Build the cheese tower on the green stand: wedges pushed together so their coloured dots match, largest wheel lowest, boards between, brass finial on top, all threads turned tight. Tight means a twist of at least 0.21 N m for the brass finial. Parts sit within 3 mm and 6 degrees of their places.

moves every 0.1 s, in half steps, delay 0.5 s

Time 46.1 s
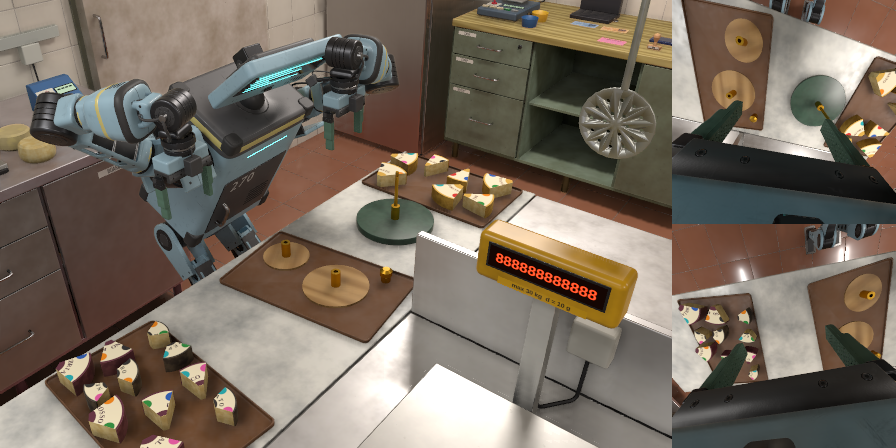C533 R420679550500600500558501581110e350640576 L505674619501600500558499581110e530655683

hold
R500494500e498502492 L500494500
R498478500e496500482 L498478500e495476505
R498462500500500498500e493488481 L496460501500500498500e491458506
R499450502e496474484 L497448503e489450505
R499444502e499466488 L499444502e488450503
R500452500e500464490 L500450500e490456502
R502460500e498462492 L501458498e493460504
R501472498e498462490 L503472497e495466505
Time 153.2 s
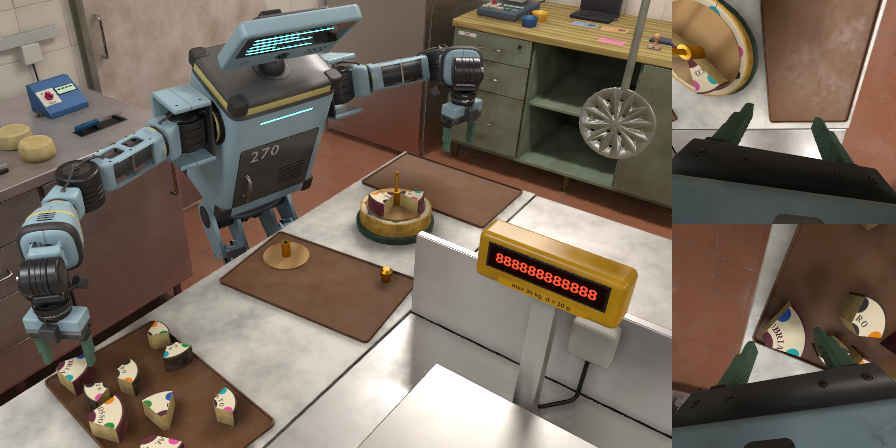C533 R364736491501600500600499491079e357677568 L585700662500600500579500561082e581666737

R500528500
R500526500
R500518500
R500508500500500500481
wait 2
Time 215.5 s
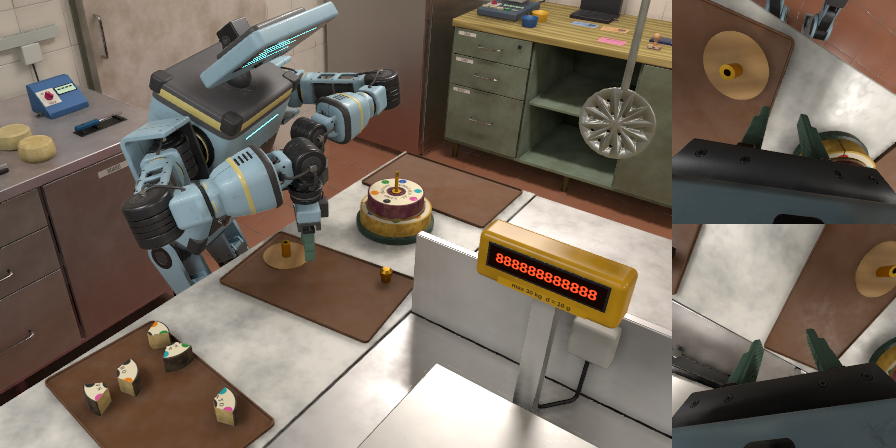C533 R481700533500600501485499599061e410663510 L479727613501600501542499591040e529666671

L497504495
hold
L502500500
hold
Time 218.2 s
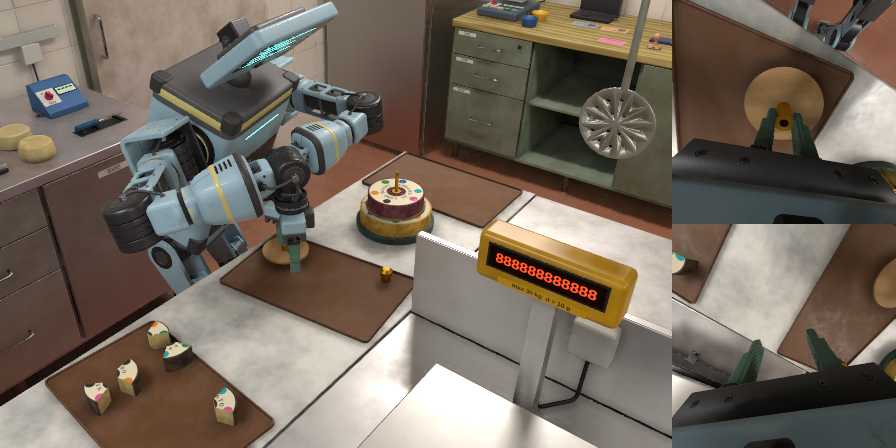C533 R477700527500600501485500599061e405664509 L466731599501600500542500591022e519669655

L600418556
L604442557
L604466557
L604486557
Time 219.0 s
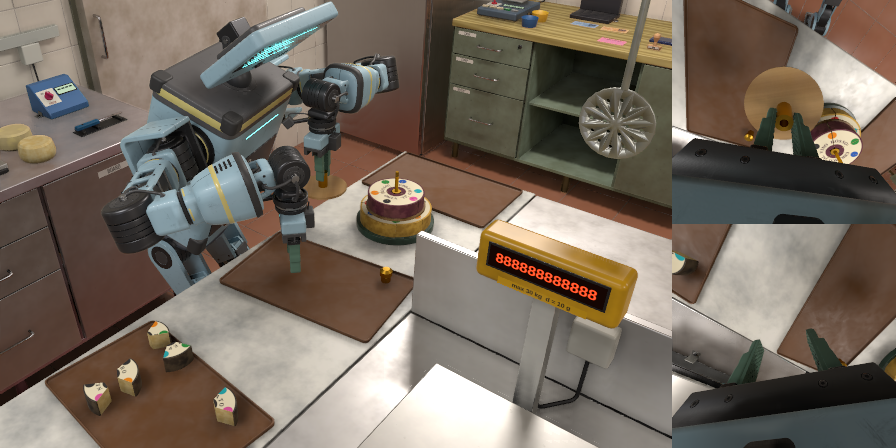C533 R477700527500600501485499599061e405664509 L494696615501600500542500591022e530654679

L597506553
L585508548
L567510538
L540508523
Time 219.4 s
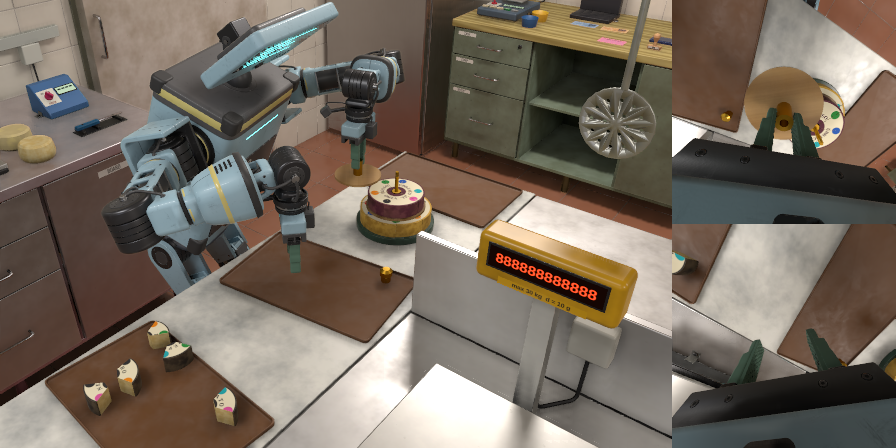C533 R477699527500600500485500599061e404664509 L520695629501600500542500591022e536657703

L519504510
hold
L502500500
hold
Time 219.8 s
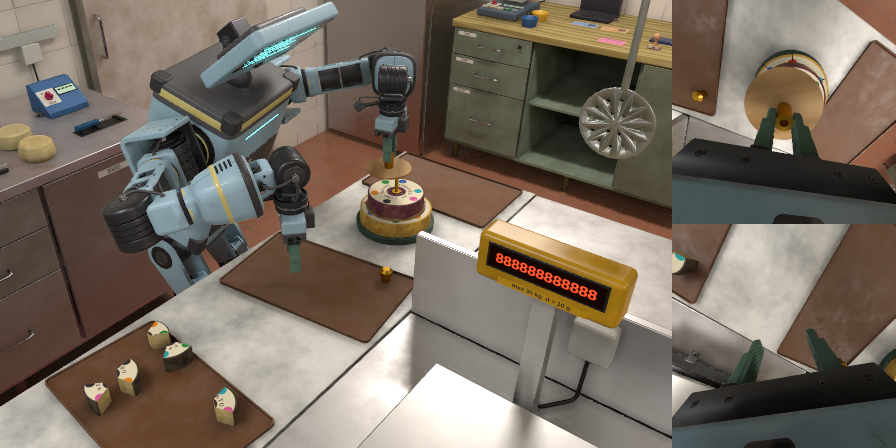C533 R477700527500600501485500599061e405664509 L538697639501600500542499591022e536661714

hold
hold
hold
hold
L500502500
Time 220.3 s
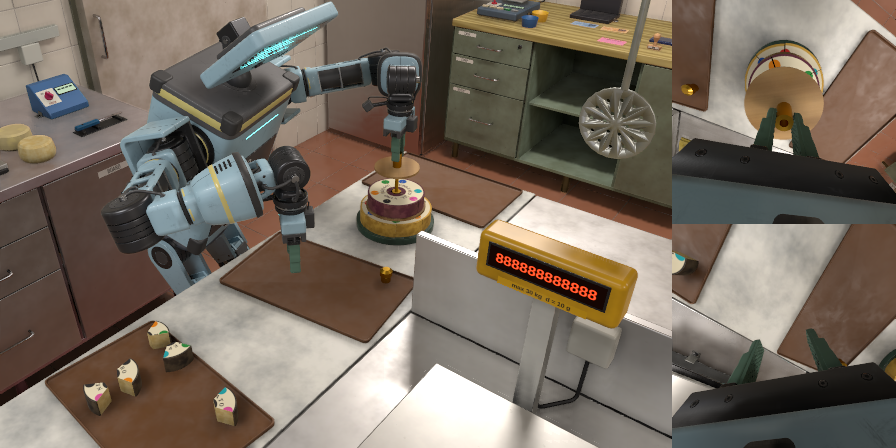C533 R477700527500600500485500599061e405664509 L541697640501600501542499591022e536662715

L500506500
L500510500
L500508500
L500508500
L500508500
L500508500
L500508500
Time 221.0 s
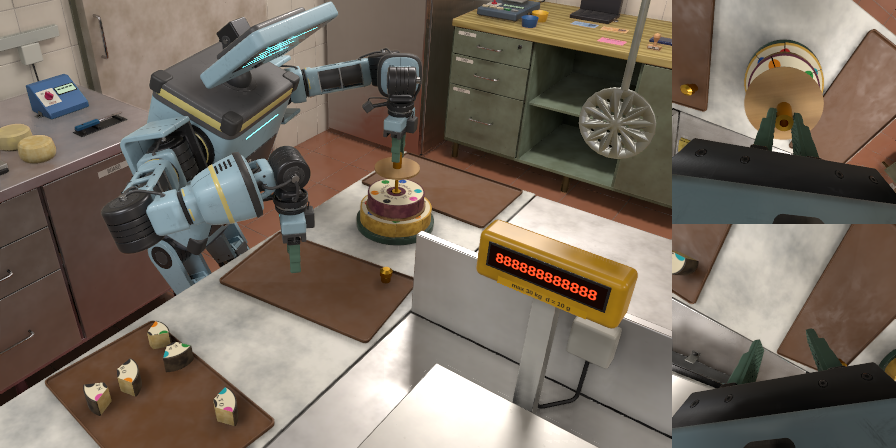C533 R477700527500600500485500599061e405664509 L541698640501600501542499591022e537662715

hold
L498502500
hold
L500500500
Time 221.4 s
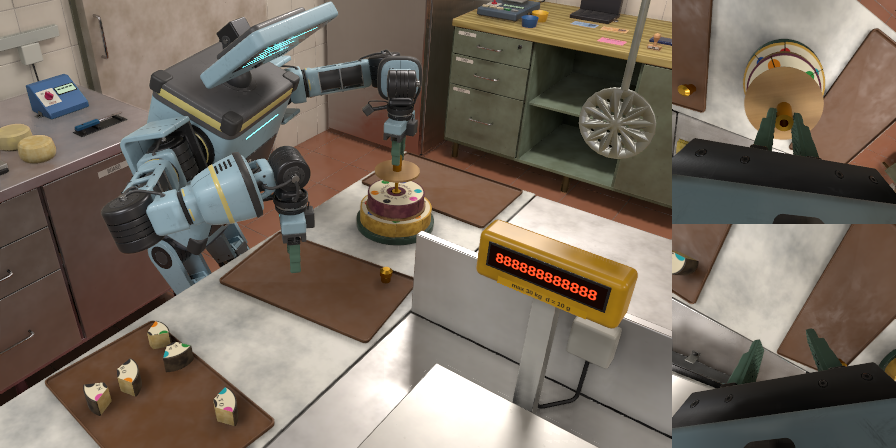C533 R477700527500600500485500599061e405664509 L541700640501600500542499591022e537663715

hold
hold
R496500493500492500500 L500504500
R489500480500482500496 L500514500
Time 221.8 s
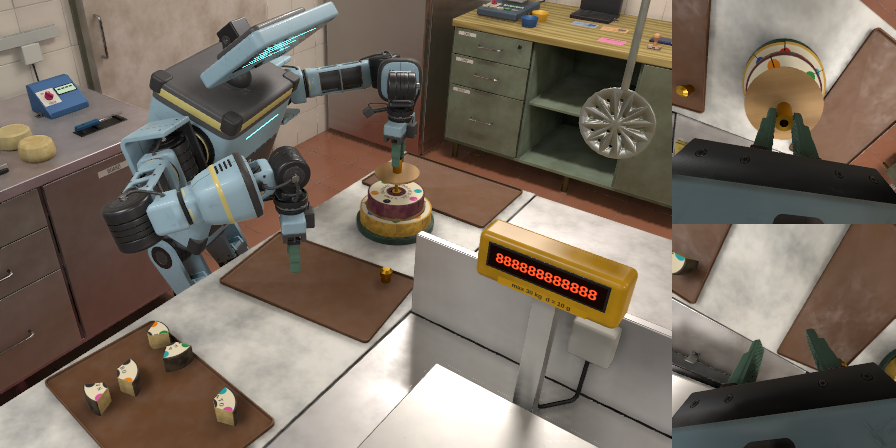C533 R477700527500600500485500599061e405664509 L541701640501600501542499591022e537664716

R477500456500460500500 L498530500e501510504
R466500434500436500500 L500544500e500512510
R456502420500424500500 L500546498e501520506
R455504416500420500500 L500538498e501520504
R456518418500420500500 L500528500
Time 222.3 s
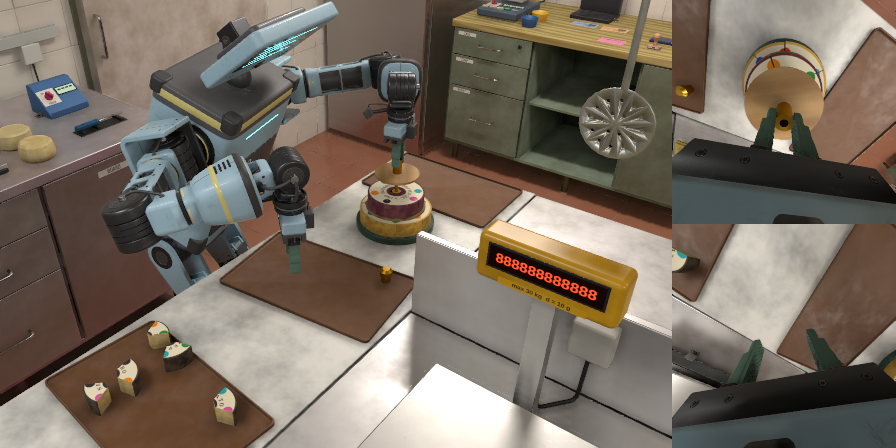C533 R476700525500600501479500598059e403664509 L541703640501600501542499591022e537665716

R456538418498420500500 L500516500
R453556417498418500500 L500508500
R455572416500418500500 L500502500
R455584416500420500500 L500502500500500500522
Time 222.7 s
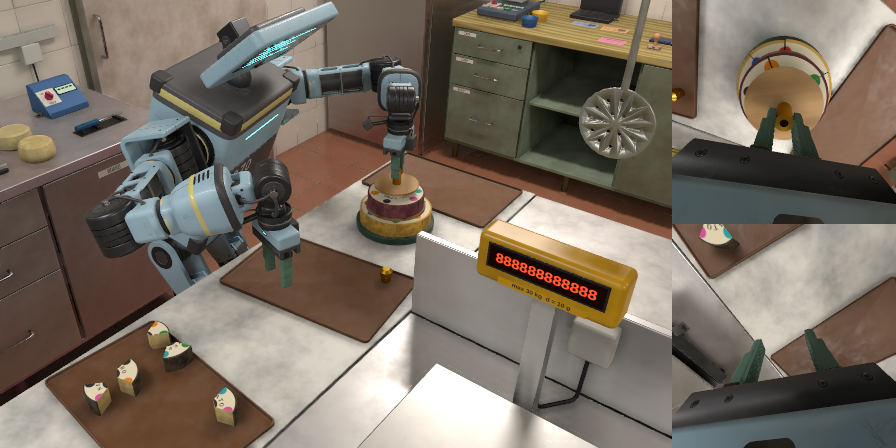C533 R467700509500600501433500574057e394667510 L541712640501600501542499591022e537668717

R454592412498422499500
R454592412498428499500 L500498500
R459582423500446500500 L500490500
R470564441500466500500 L501476504
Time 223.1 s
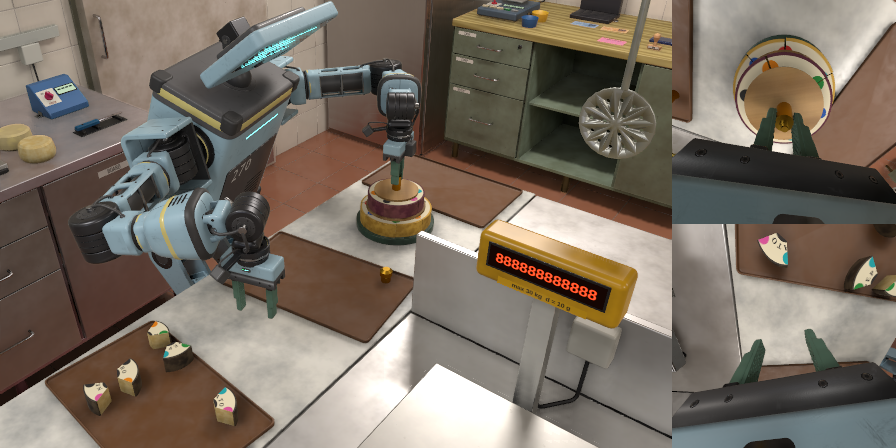C533 R457711491500600501403500523057e385671511 L541715640501600500542499591022e537670717

R481538465498484499500 L504450518
R492516483498494499500 L507432539
R497504495 L513430571
R500502500 L518444594
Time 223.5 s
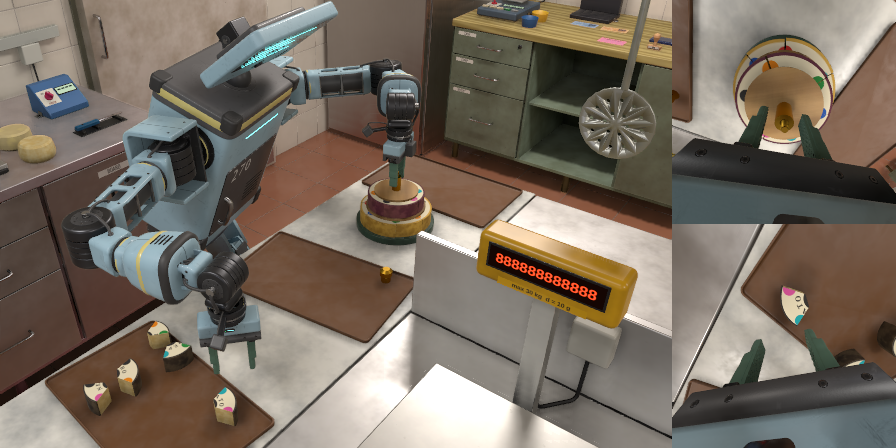C533 R448730473500600501404501473057e382674512 L541714640501600500542499591044e537669717

L523468604e473490593
L524486607500500500500
L522496608
L522500608
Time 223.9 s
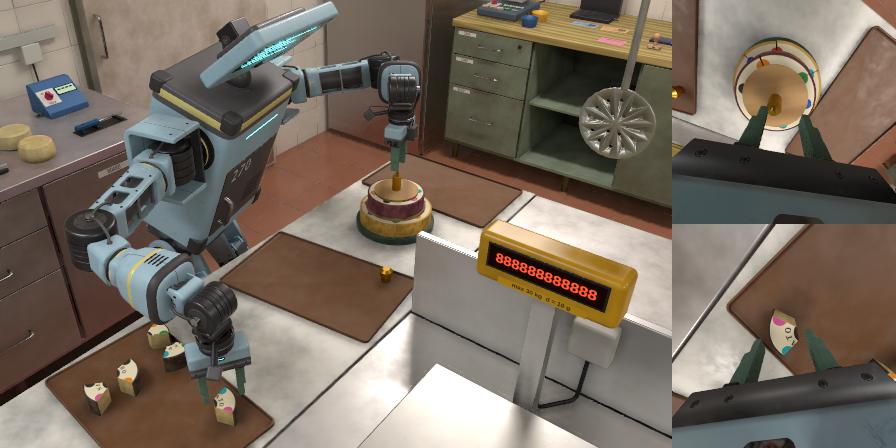C533 R445736468501600501406501466057e382675511 L542703646501600500542499591044e536666720

L522504608
L520506602
L518508586
L514512567
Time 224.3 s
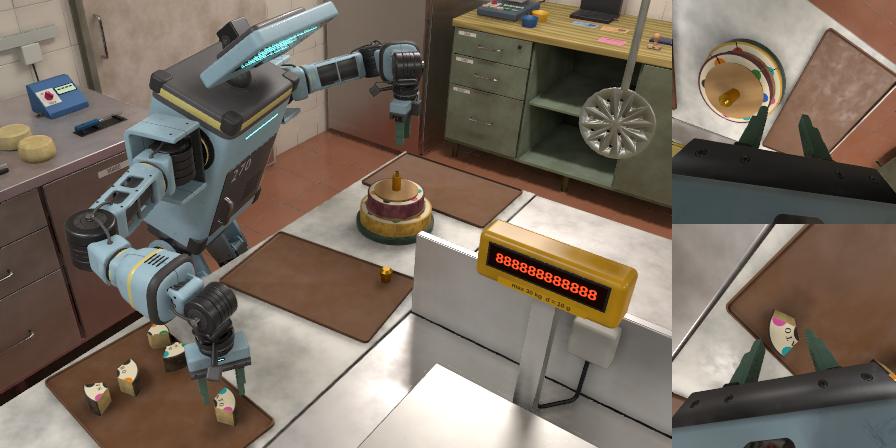C533 R445736468501600500406501466057e382675511 L548697672501600500542500591044e529664744

L510510541
L505504519
L501502506
hold
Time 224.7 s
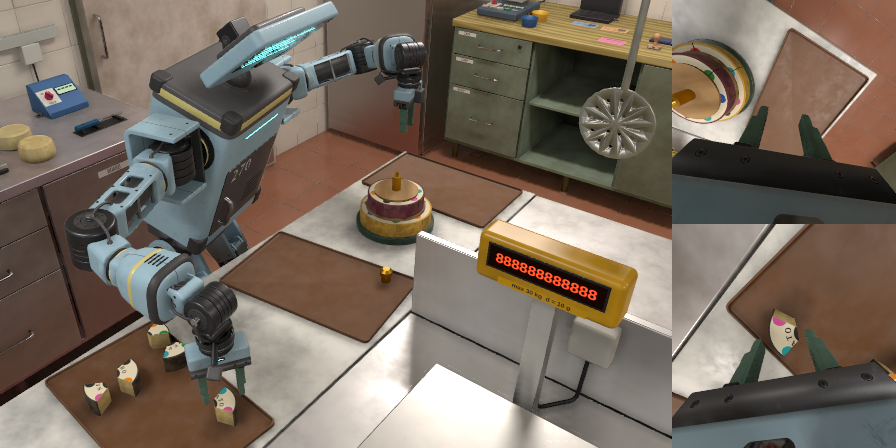C533 R445736468501600500406501466057e382675511 L552698694501600500542500591044e519668760

L500500500
hold
R500502500
R500512500
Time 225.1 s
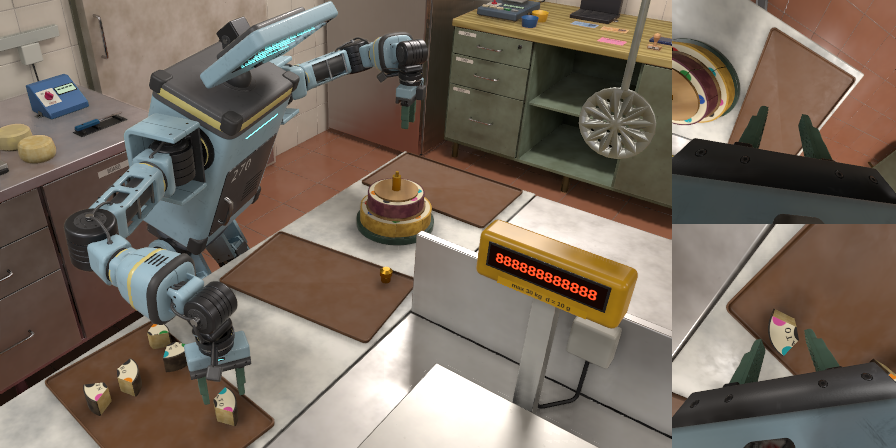C533 R445736468501600500406501466057e382675511 L554700700501600500542500591044e516669763

R500524500
R500528500
R500526500
R500516500
R500508500500500500481
hold
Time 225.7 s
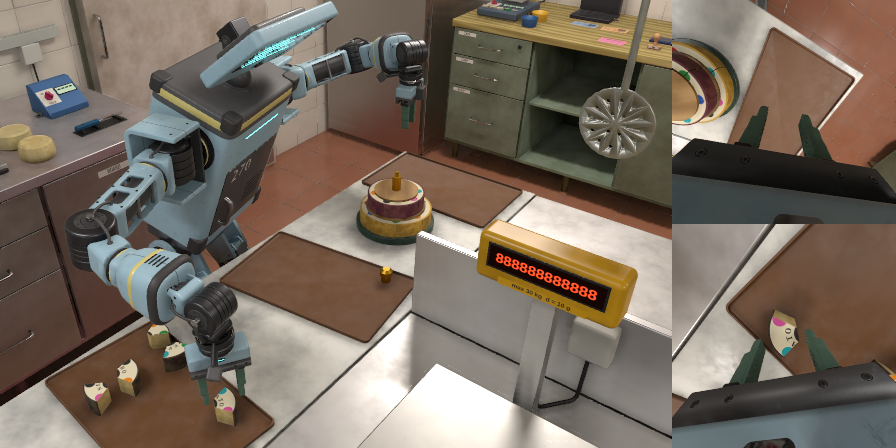C533 R445738468501600500406501466057e382675511 L554700700501600500542499591044e516669763

hold
hold
hold
R500494500
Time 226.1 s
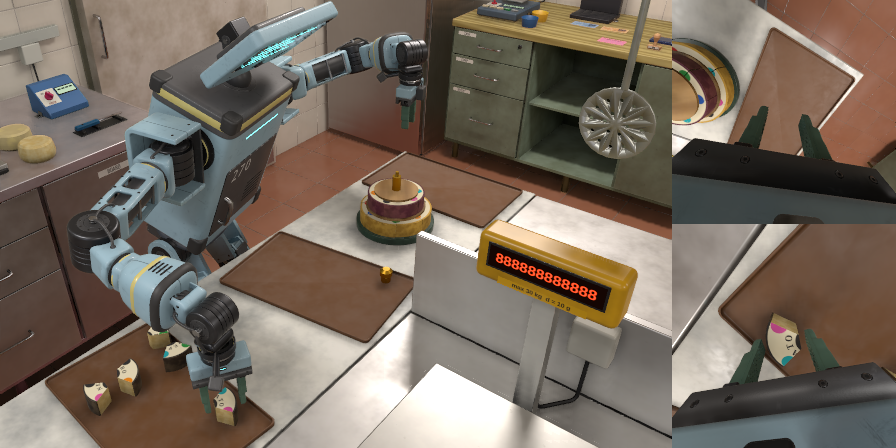C533 R445742468501600500406501466057e383676511 L554700700501600500542499591044e516669763

R500484500
R502462501
R506444509500502500500
R518432531500504500500
R532426556500508500500
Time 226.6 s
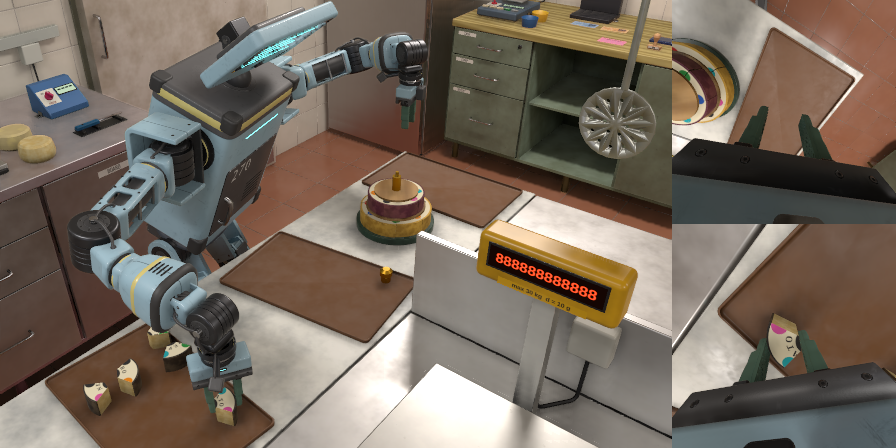C533 R445742468501600500406501466041e383676511 L554700700501600500542499591044e516669763

R546426582500510502500
R557426600500512502500
R562426606500514500500e529480493 Le500500502
R563428608502514500500
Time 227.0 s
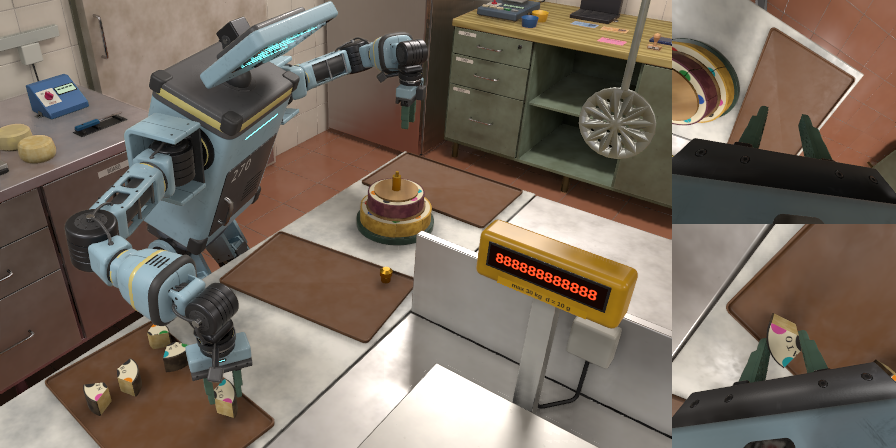C533 R446733469501600500406501467041e382675512 L554699699501600500542499591044e516669763

R561432609502514500500
R561444611502514500500
R563460608500514500500e567474494
R563476610500512500500e571474497
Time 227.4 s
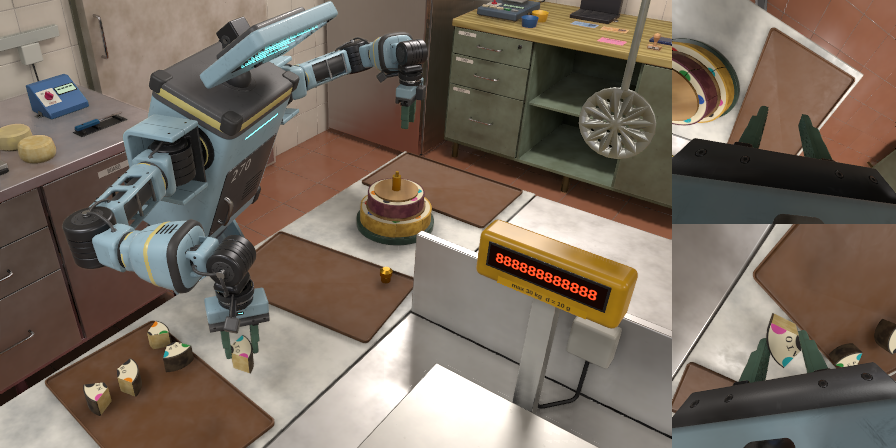C533 R456717488500600500403500474041e385672511 L554700700501600500542499591044e516669763

R561490609502512500500e576478500 Le497494503
R561498609502514500500e581482505
R560500607502514500500e587476512
R561502609502514500500
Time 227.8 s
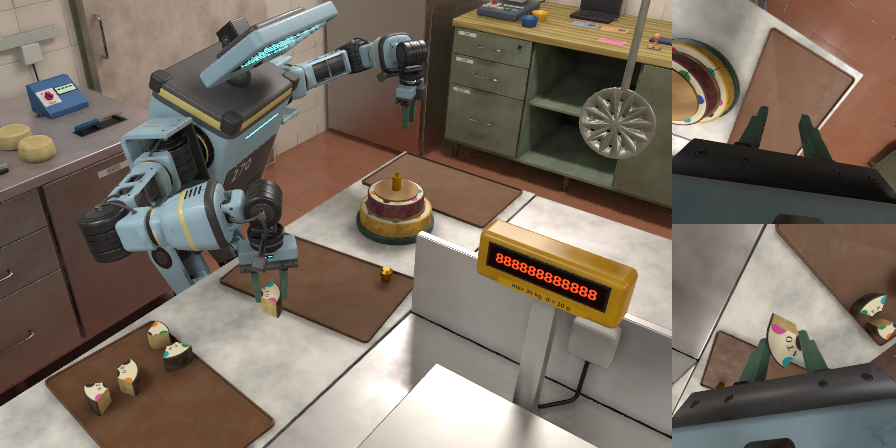C533 R470704511501600500401501485041e397667509 L554700699501600500542499591044e516669763

R563498608500514500500
R561502609500514500500
R560498607502514500500e596482539
R560498607502514500500e596478549
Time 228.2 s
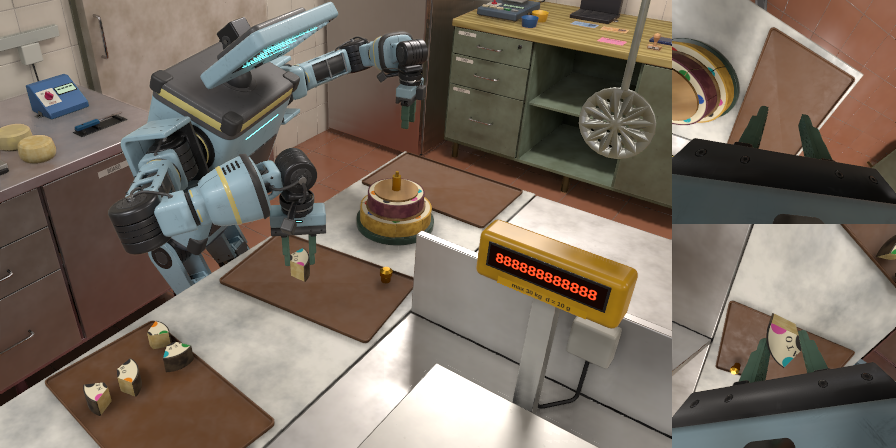C533 R481702531500600500400500493041e410663510 L554699700501600500542499591044e516668763

R560500607500514500500e591480554
R560500607500514500500e594484566
R560502607502514500500e587490570
R561500609501514498500e583486579
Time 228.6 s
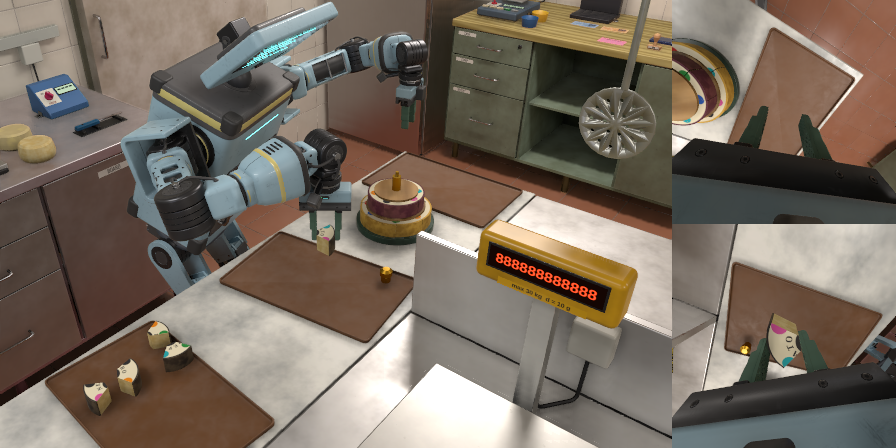C533 R497702558500600500400500505041e436658517 L554700700501600500542499591044e516668763

R560498607500512498500
R560500605500512500500
R560496605500512498500
R557500602500512498500e554496598
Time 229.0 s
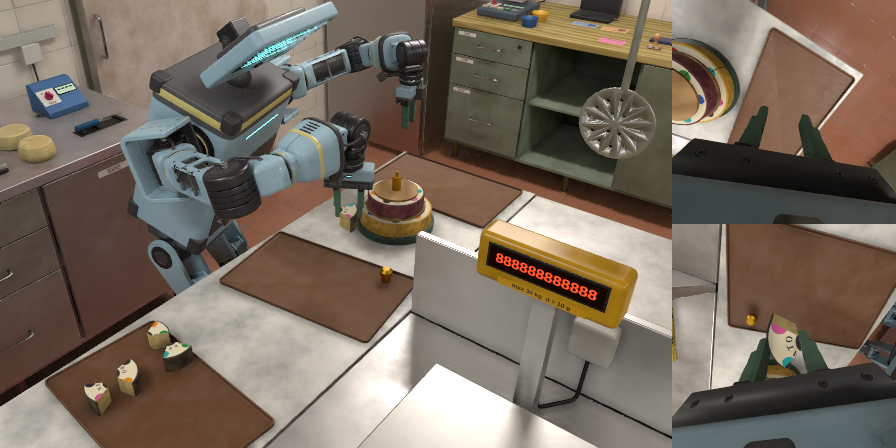C533 R510702581499600500401499516041e457655531 L554700700501600500542499591044e516668763

R549500587502508500500e542498589
R539498567502504500500e529502571
R524500540e517498547
R512500518e508498523
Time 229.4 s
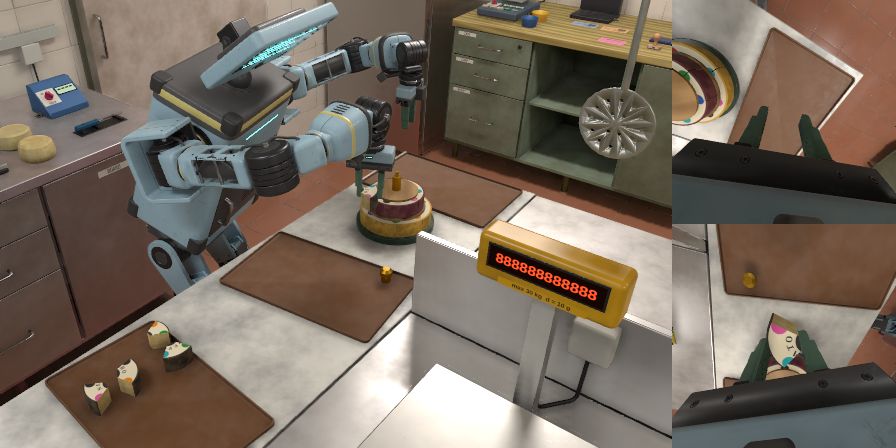C533 R523702604499600500403499525041e473653552 L554699700501600500542499591044e516668763

hold
hold
hold
hold
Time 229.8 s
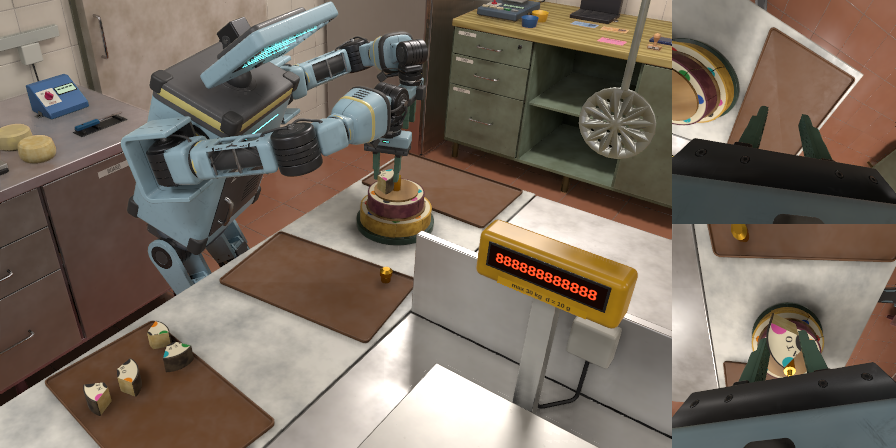C533 R533702622499600501405499530041e480653568 L554700700501600500542499591044e516668763

hold
B500503498
B500507494
B500512489
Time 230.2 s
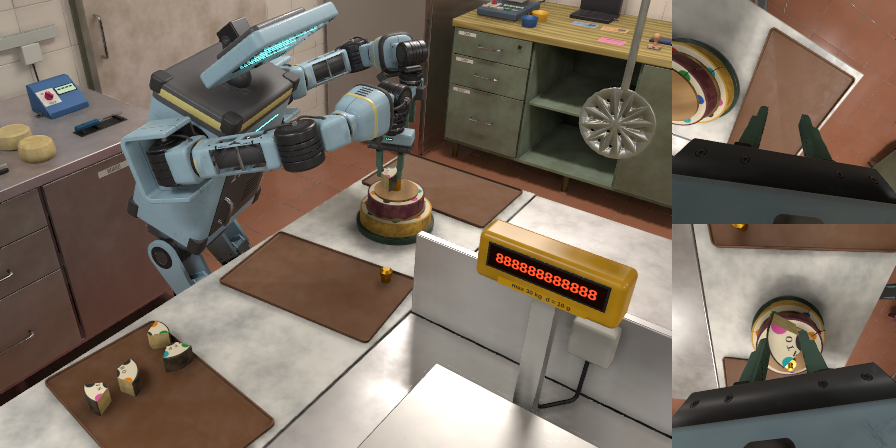C533 R534702623500600501405499530041e480653568 L554700700501600500542499591044e516668763

B500516485
B500520482
B501524478
B501528475
B501531472
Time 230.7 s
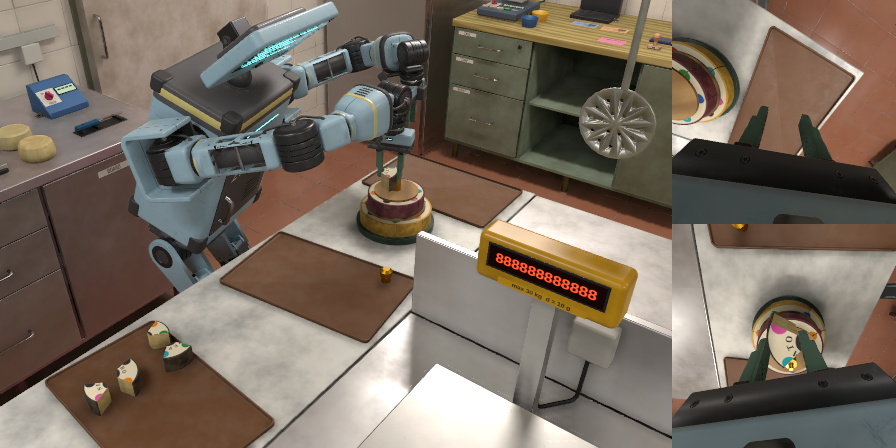C533 R534702623500600501405499532041e480653570 L555699699501600500543499590044e519668764

B501533471
B501535469
B501536467
B501537466
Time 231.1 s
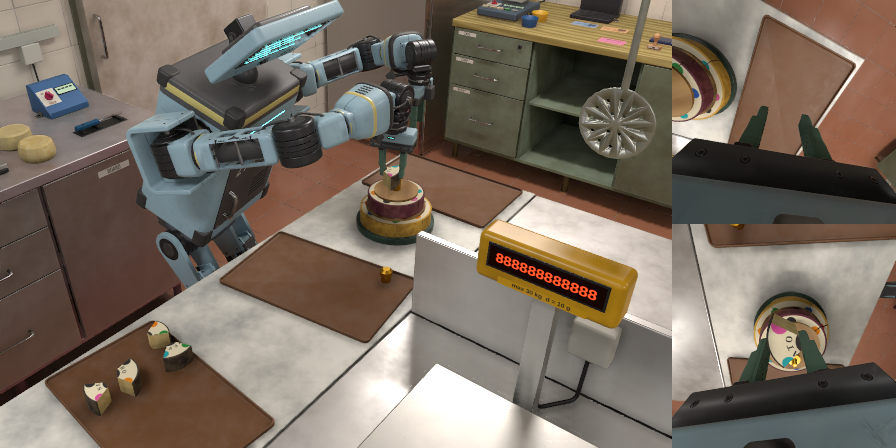C533 R536702624500600501408499538041e479653575 L562699700501600500549499587044e530668766

B501538466
B501537466
B502536467
B502535468
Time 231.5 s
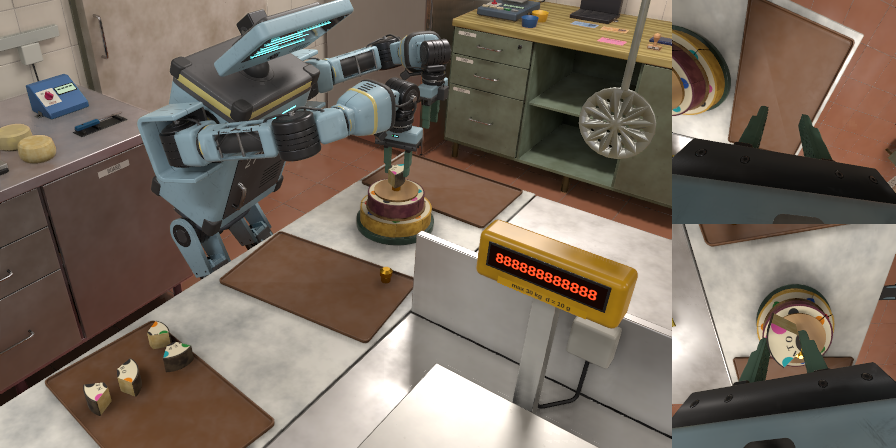C533 R540702627500600501411499546041e478653583 L573699699501600500557499582044e547668769

B501533470
B501531472
B501528475
B500524478
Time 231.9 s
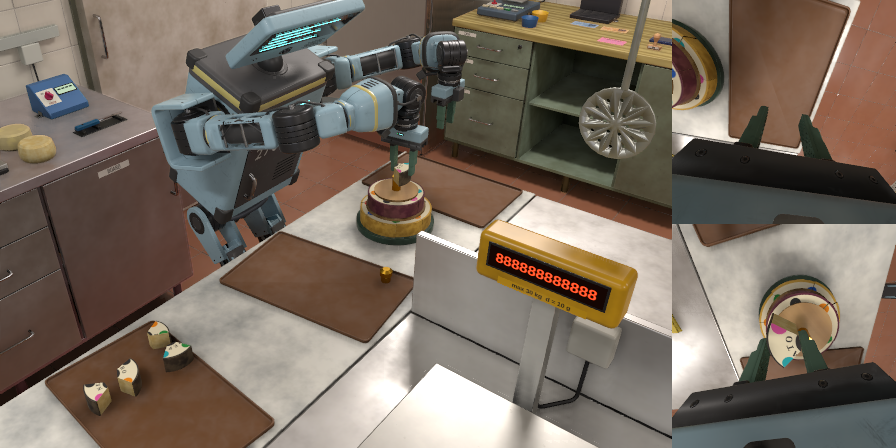C533 R544702629500600501417499555041e477653592 L584700698501600500565499576044e565668769

B500521481
B500517484
B500512489
B500508493
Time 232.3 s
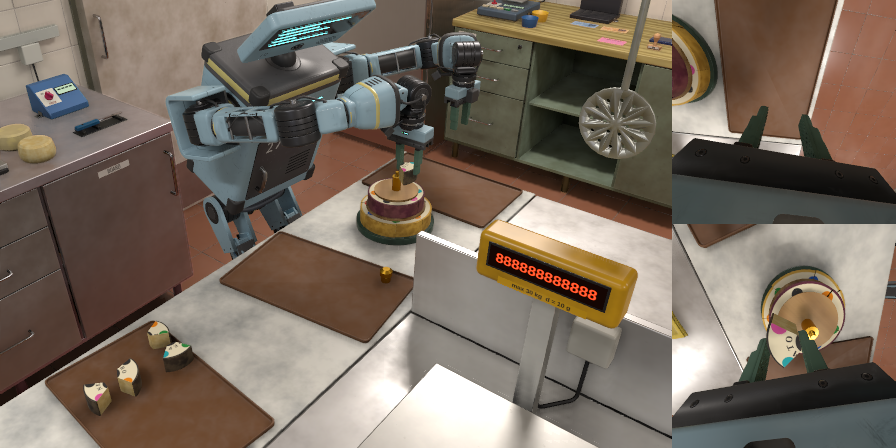C533 R547702631500600501422499562041e478653599 L593700696501600500571499570044e581668768

hold
hold
hold
R501504506
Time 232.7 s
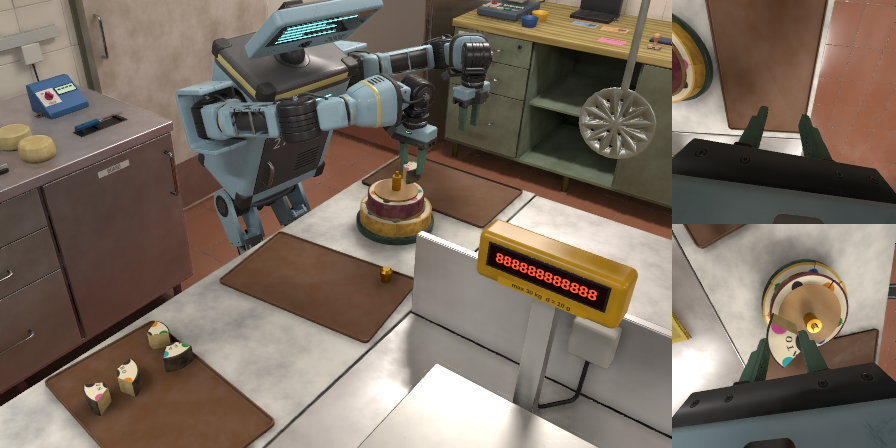C533 R549702631500600501425499566041e478653603 L598700694501600500575499566044e589668767

R505508511
R504508509
R501502504
hold
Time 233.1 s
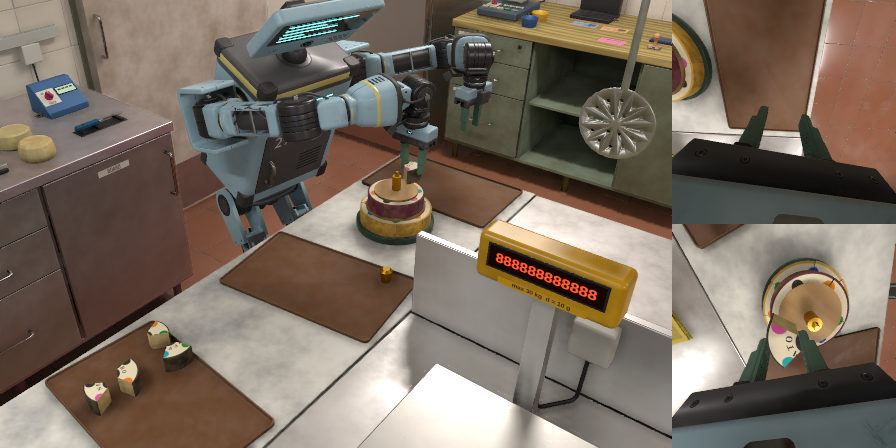C533 R549702631500600501425499566041e478653603 L599699693501600500575499566044e590668767

hold
hold
hold
hold
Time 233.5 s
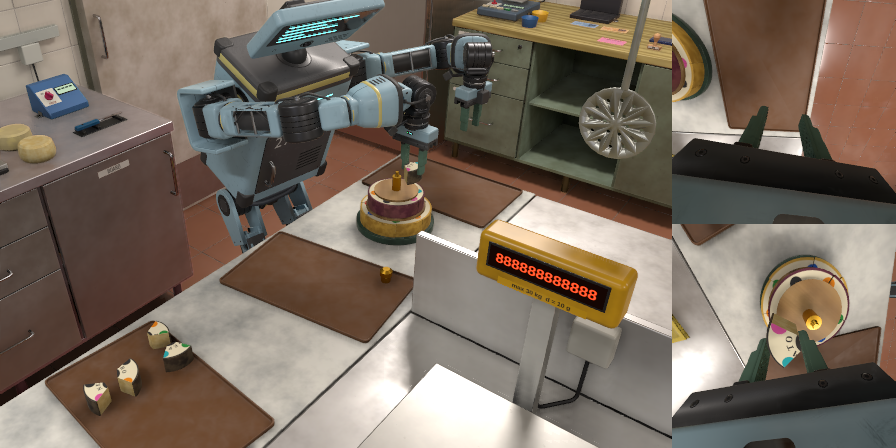C533 R550703633500600501425499566041e479654604 L599700694501600500575499566044e590668767

R500502498500502500500
R499506496
R499516496
R499524496
R498532499
R498538499
R500536498500500498500
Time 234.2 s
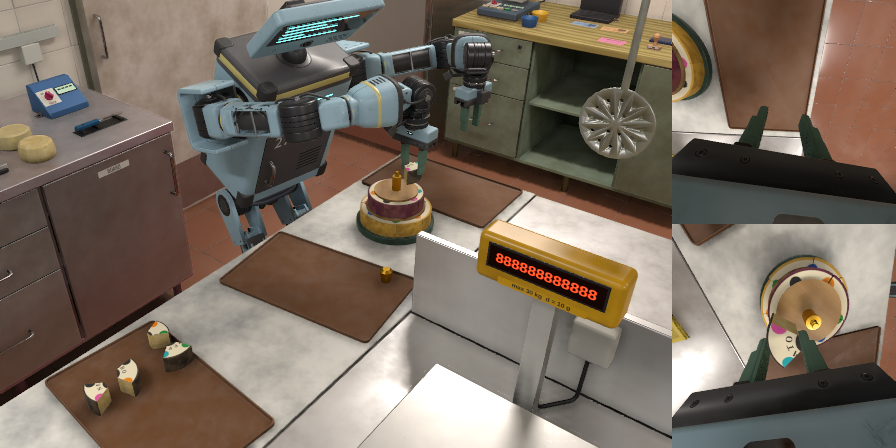C533 R550703633500600501426499567041e479654604 L599700694501600500575499566044e590668767

R500530500
R500518500
R500508500500500500510
hold
